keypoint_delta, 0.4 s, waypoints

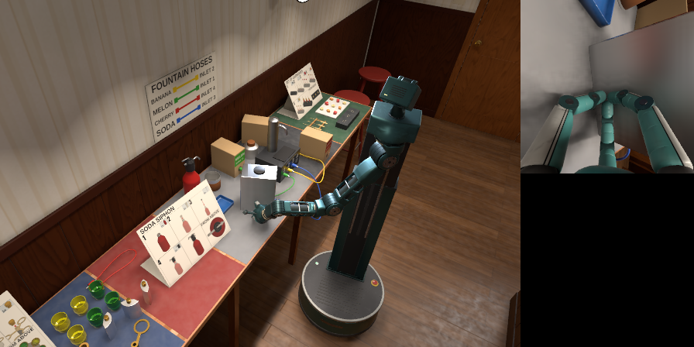R 40 1383 1374, -22 51 83, 60 -60 52, 5, tips 0 -12 153, 8 5 151, -10 6 151. Base. Camera 2286, 3 64 77, 100 -4 0

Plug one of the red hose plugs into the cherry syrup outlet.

R502501525499503497504497502i504503503m500500502 B500500500
